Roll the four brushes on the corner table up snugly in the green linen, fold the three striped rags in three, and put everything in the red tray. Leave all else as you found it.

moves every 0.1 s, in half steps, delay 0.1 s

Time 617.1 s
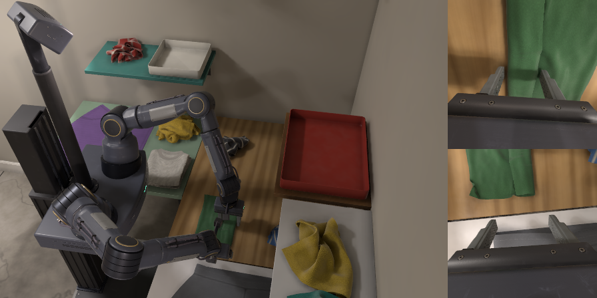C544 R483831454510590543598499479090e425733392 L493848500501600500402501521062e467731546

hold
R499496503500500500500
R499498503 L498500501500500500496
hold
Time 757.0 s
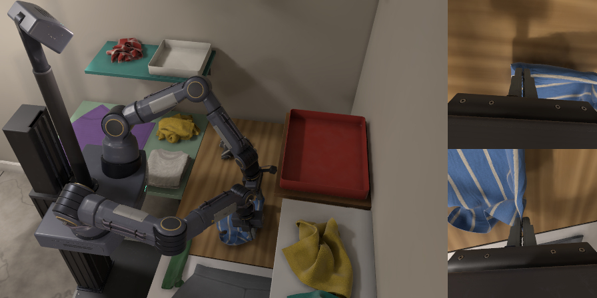C544 R516834473519598495596480480003e451755423 L526834520526596494479500402002e464724561

R525528494 L526528496500500500500
R525526494 L525528494501500502500
R522526494500500500500 L523526495501500502500
R522524494501500502500 L520524495
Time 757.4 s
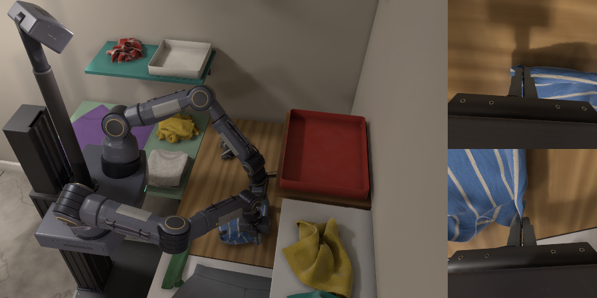C544 R522840472518598496596481480003e452760427 L532840519525597495479500402002e468733559

R519520496 L519520496500500500500
R515518498499500503500 L517516497501500502500
R510510497 L511508498
R502502499500500500500 L502502499
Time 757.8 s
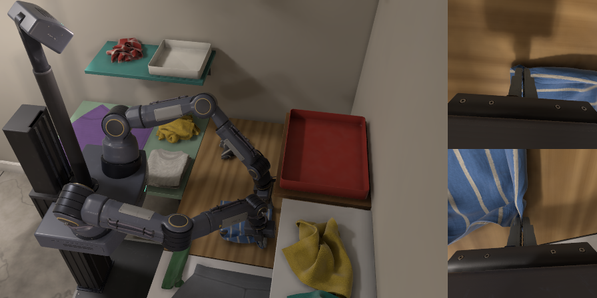C544 R526845472516599496597483480003e453764432 L536845518523597495479500402002e470740557

hold
hold
hold
hold
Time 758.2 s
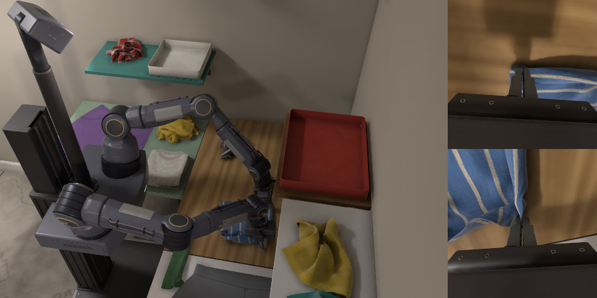C544 R527845472517599496596483480003e453765433 L536845518524597495479500402002e470741556

L499498503
hold
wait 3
R497500499500500500513
R497502499500500500529
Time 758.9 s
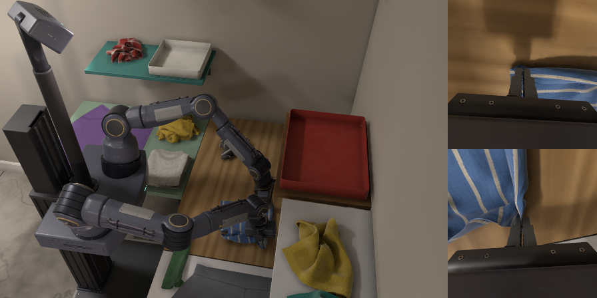C544 R527845472517599496596483480003e453765433 L536845518524597495479500402002e470741557

R497504499
hold
R497500499
hold
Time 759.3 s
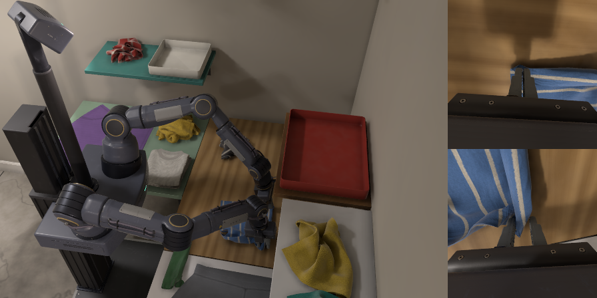C544 R526846471517599496596483480031e453765433 L536845518524597495479500402002e470741557

hold
hold
R497492502
R495486503
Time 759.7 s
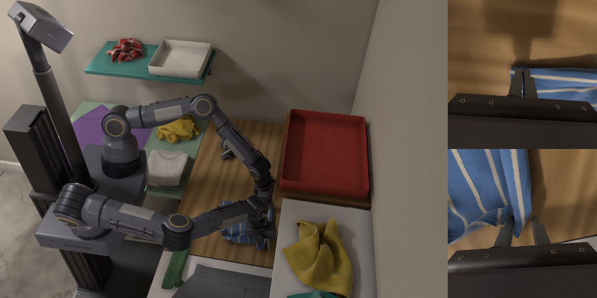C544 R526846471517599496596483480032e453765433 L536845518524597495479500402002e470741557

R494476506
R494468506e500492496
R491462508
R490460506
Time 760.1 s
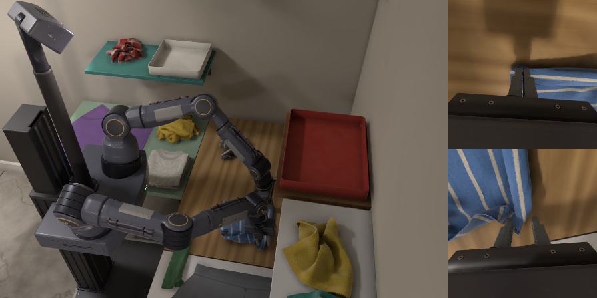C544 R526842473517599496596483480032e453763432 L536845518524597495479500402002e470741557

R491454508
R491458508
R491462508
R492468507
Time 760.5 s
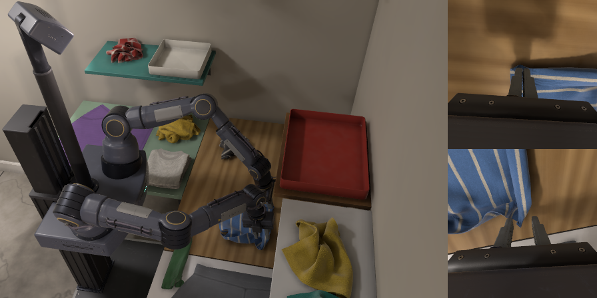C544 R524833474517599496596483480032e453758430 L536845518524597495479500402002e470741557

R495482503
hold
hold
R496502509504500500496
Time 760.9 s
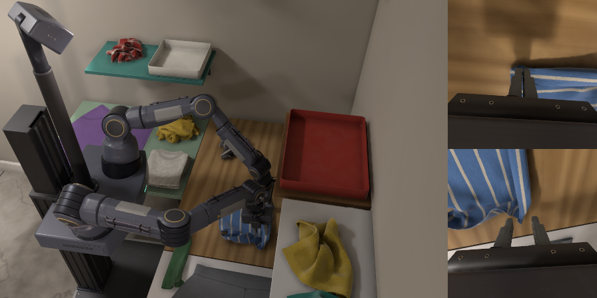C544 R523829475517599496596483480032e453755430 L536845518524597495479500402002e470741557

R494506518508498498500
R492510526509498499500
R492512529509498499500
R493512530509498499496e500522504
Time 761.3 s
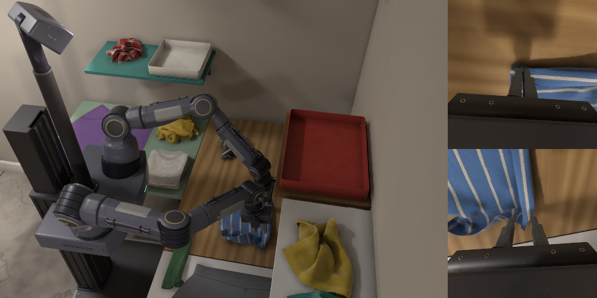C544 R523831479517599502597484480028e453756429 L536845518524597495479500402002e470741557

R493512530510500501500
R493514527510500501496
R492514526509498499500
R494516520509498499496
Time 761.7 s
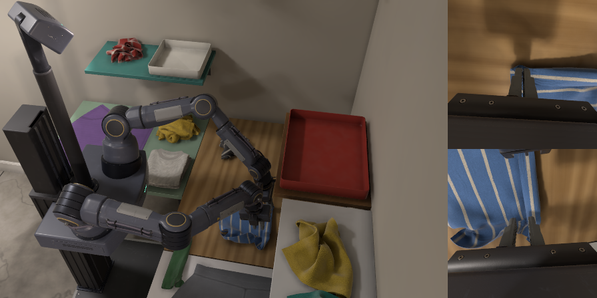C544 R521834485517598509597485479020e453760430 L536845518524597495479500402002e470741557

R497514514509498499500
R497520507506500499496
R497524502
R497528502500500500497
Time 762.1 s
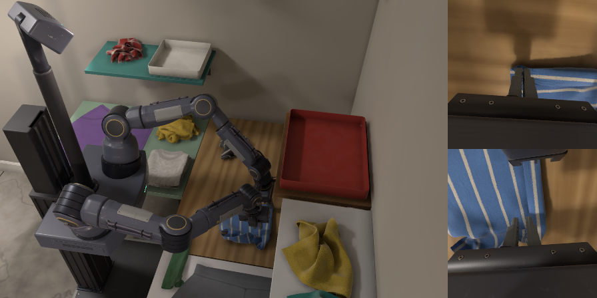C544 R521838488517598514597486479012e453763430 L536845518524597495479500402002e470741557

R498528501
R497530502500500500497
R498528501
R497520499e498522504
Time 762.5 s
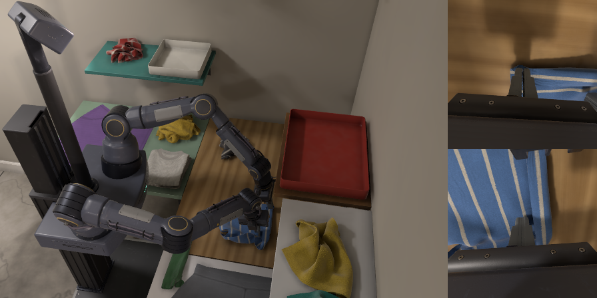C544 R521845488517598514597486479000e453766431 L536845518524597495479500402002e470741557

R497512499
R498506497
R499500491
R498498485
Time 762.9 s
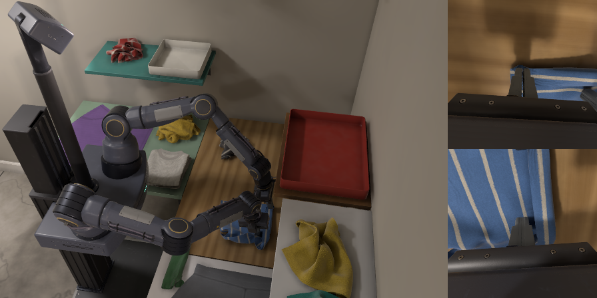C544 R521848488517598514597486479000e453769432 L536845518524597495479500402002e470741557

R498498480
R499498475
R500498472
R500498469
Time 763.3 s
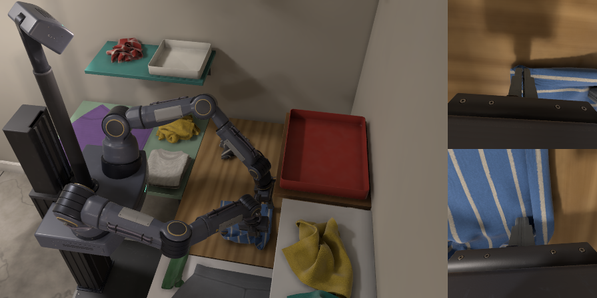C544 R521847483517598514597486479000e452769429 L536845518524597495479500402002e470741557

R499500468
R500498469
R500498469
R500498469
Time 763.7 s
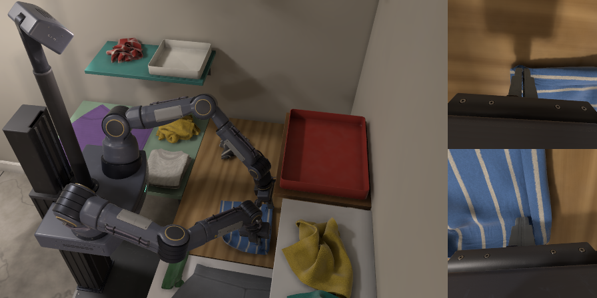C544 R521848477517598514597486479000e450768425 L536845518524597495479500402002e470741557

R500498469
R502498468e491512485
R504498465e491512485
R505500462
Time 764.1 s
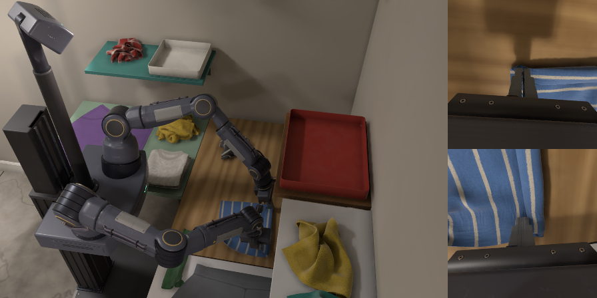C544 R522847470517598514597486479000e449769421 L536845518524597495479500402002e470741557

R505498462
R503498463
R504498465
R504498472
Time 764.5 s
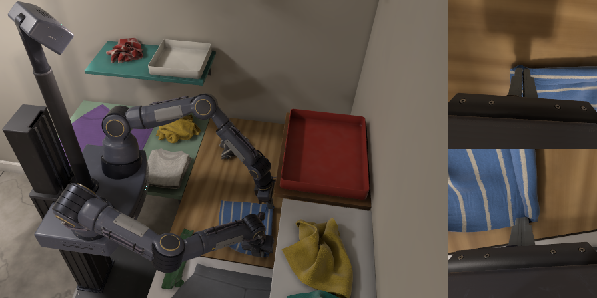C544 R523848462517598514597486479000e447769417 L536845518524597495479500402002e470741557

R503498475
R501498483
R500496488500500500507
R497488495496500500500
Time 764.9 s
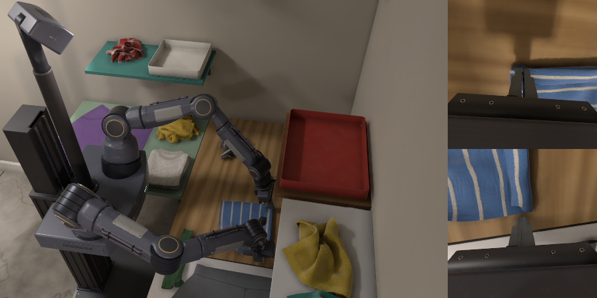C544 R524848457517598514597486479000e447769416 L536845518524597495479500402002e470741557

R496480498491500501510
R492472502489502502500
R490468503488502503505
R491464508489502502500
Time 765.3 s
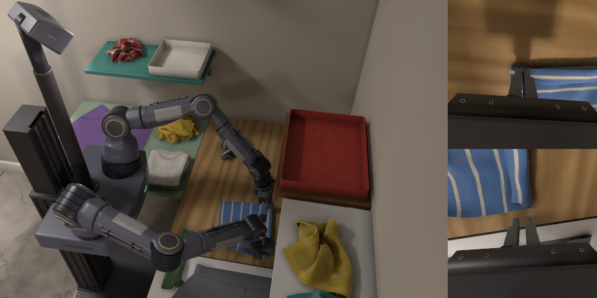C544 R524843457516598508597486479015e447766416 L536845518524597495479500402002e470741557

R493466511493500500505e504484507
R493466516495500499500
R494468525495500499505
R494466529495502499500
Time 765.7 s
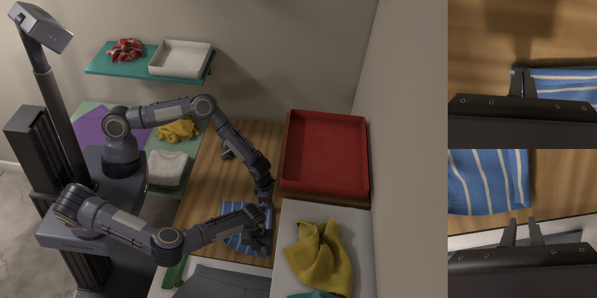C544 R523836460516599502597485480025e448761417 L536845518524597495479500402002e470741557

R494466529493502500505
R494470525493500500500
R494478520495500499500
R496486512
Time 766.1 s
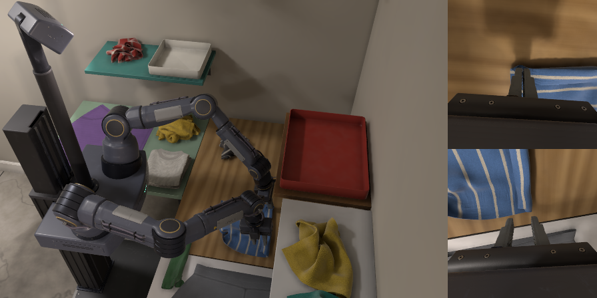C544 R522830465517599497597483480030e450755421 L536845518524597495479500402002e470741557

hold
hold
hold
R501508502502500503500
R503518505506500506497
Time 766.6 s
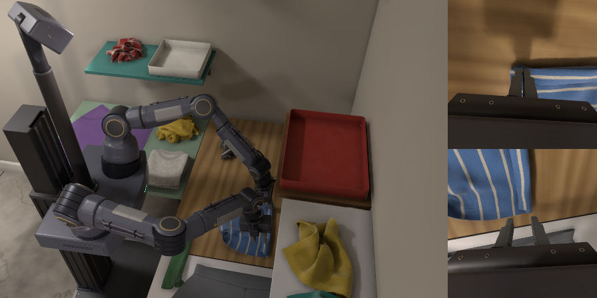C544 R521829466517598496596482480030e450754422 L536845518524597495479500402002e470741557

R501524506507500508500
R503522505507500508500
R503522505509500506500
R503522505508498505500
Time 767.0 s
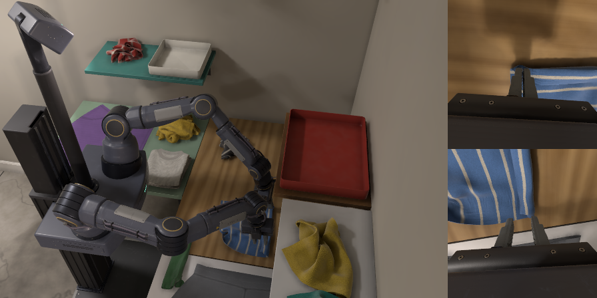C544 R523834467512599501597489479027e451758425 L536845518524597495479500402002e470741557

R503524505506498506500
R503522505507500508500
R503522505507500508500
R503520505508500505497
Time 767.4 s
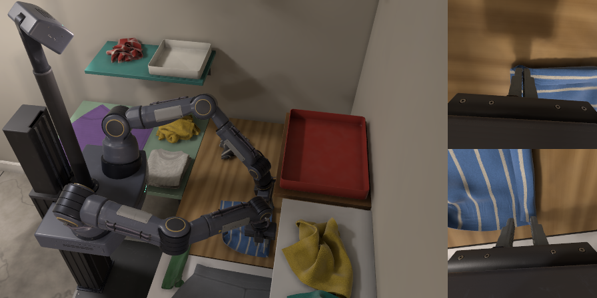C544 R524839468507600506598495479027e452763428 L536845518524597495479500402002e470741557

R500512504504500502497
R498504501501500502497
R497498499500500500497
hold
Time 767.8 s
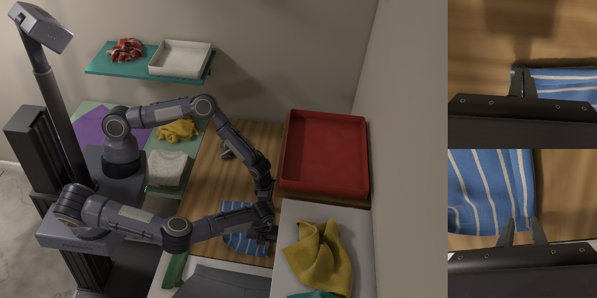C544 R524842469504599509598498480026e453766431 L536845518524597495479500402002e470741557

hold
hold
hold
R498504501
R500510500
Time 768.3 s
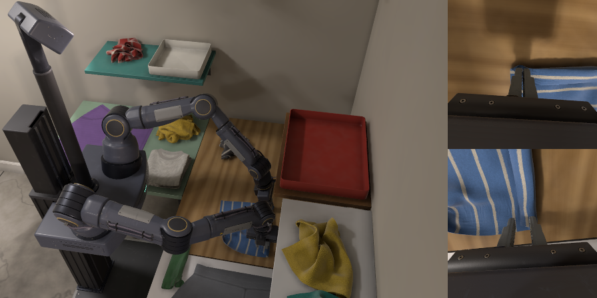C544 R524842469504599509598498479024e453766431 L536845518524597495479500402002e470741557

R499516498e502520511
R499516498
R497518499
R500516500
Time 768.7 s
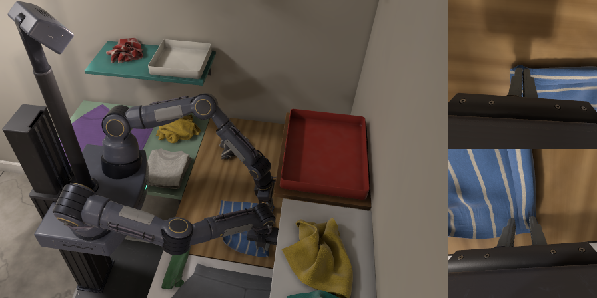C544 R525846469504599510598498479024e453769432 L536845518524597495479500402002e470741557

R499512498
R497508499
hold
hold
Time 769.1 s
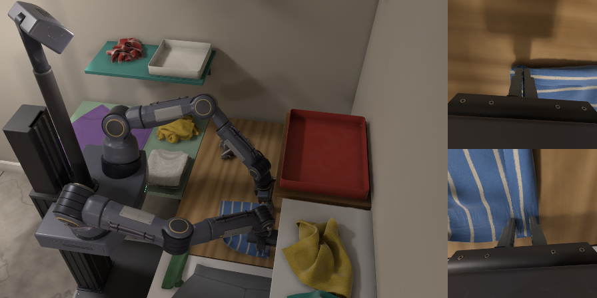C544 R525848469504599509598498479024e453770433 L536845518524597495479500402002e470741557

hold
hold
R498498501500500500496
hold
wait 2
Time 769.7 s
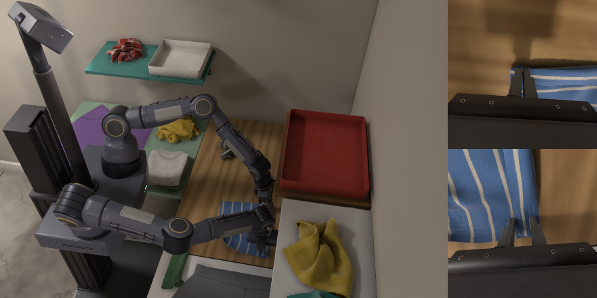C544 R525848469504599509598498479024e453770433 L536845518524597495479500402002e470741557

hold
hold
R497500499500500500496
hold
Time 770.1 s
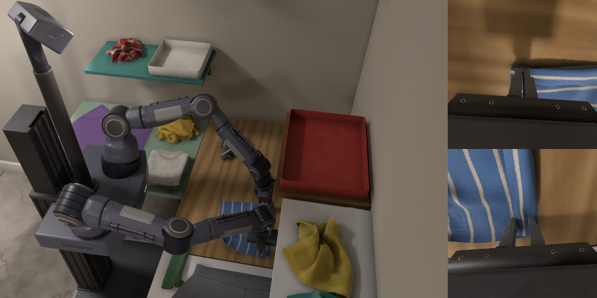C544 R525848469504599509598498479016e453770433 L536845518524597495479500402002e470741557

R497498499500500500496
hold
R497500499500500500497
hold
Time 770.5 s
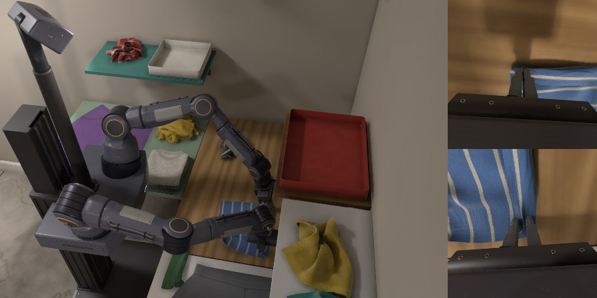C544 R525848469504599509598498479010e453770433 L536845518524597495479500402002e470741557

R497500499500500500497
hold
R497500499500500500505
hold
hold
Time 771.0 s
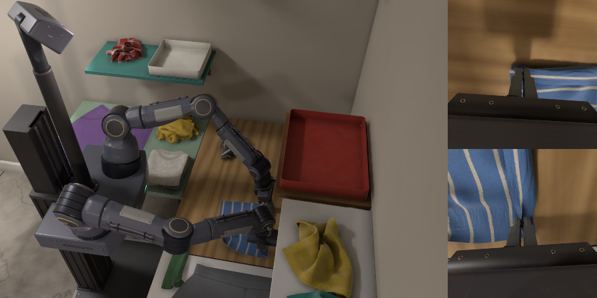C544 R525848469504599510598498479004e453770433 L536845518524597495479500402002e470741557

hold
R497498499500500500497
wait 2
R497500499500500500506
hold
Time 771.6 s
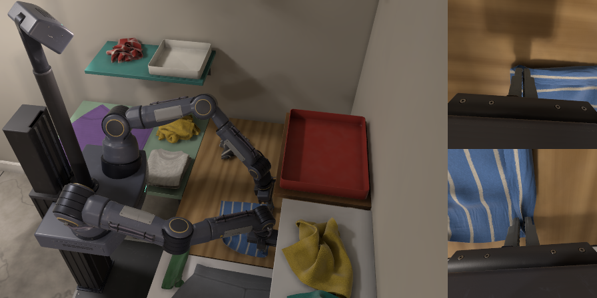C544 R525848469504599510598498479004e453770433 L536845518524597495479500402002e470741557

hold
R497500499500500500497
hold
hold
